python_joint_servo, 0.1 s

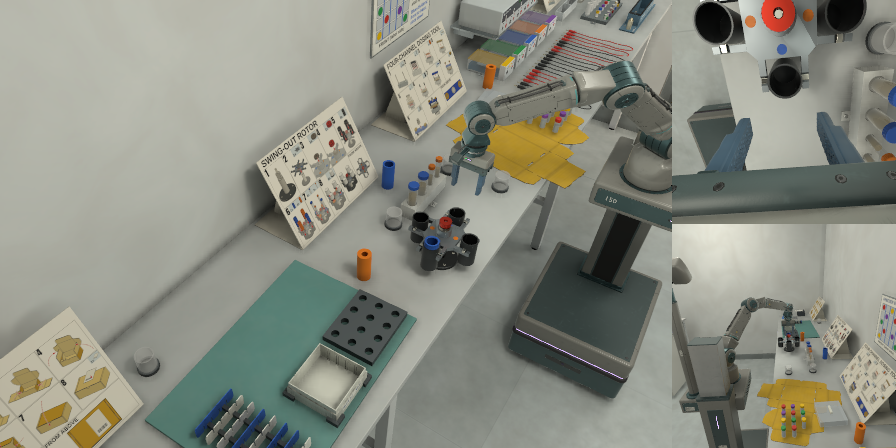R joints 26 45 -29 68 21 72 -52, 532 -415 1007, 1 0 -100, -3 -100 0, 63. Torso joints 511. Base. Camera 1800 -3 2083, -60 -41 -69, -55 83 -1
arm.servo_j([0.455, 0.790, -0.498, 1.178, 0.369, 1.252, -0.906])
arm.gripper.move(0.063)
torso.move(0.511)
base.move(0.000, 0.000, 0.000)

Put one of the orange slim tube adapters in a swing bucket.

arm.servo_j([0.506, 0.696, -0.519, 1.359, 0.375, 1.164, -0.939])
